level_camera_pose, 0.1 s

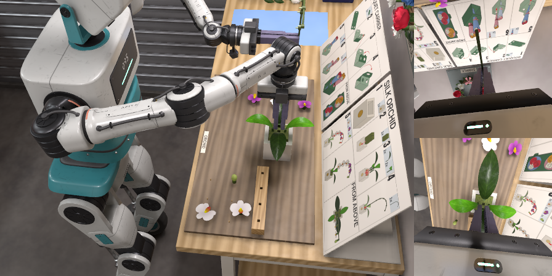R 151 1016 930, 0 100 -2, 99 0 -15, 8. L 222 926 1204, 99 0 -15, 15 1 99, 4. Base. Camera 1149, -4 75 66, 100 6 0
R538754482500600498599500485008 L556732551599500485515501599004 B500500500

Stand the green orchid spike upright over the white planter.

R535745480500600498600500491040 L552725540599500485515501599000
